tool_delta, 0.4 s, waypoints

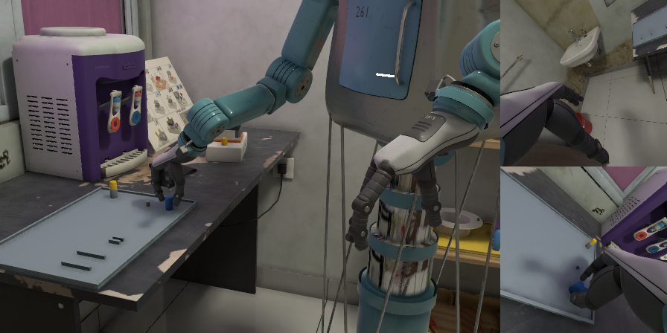R -179 419 1055, 1 100 0, -83 0 55, 17, tips 15 25 124, 15 70 125, 7 43 74. L 177 241 531, 0 100 0, 90 0 43, 96, tips 15 12 123, 21 -106 124, 4 -106 125. Base. Camera 1163, 1 31 95, 100 -2 0

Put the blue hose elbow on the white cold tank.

R500500500500500500492t500505500i500495500m500500500 L500500500 B500500500
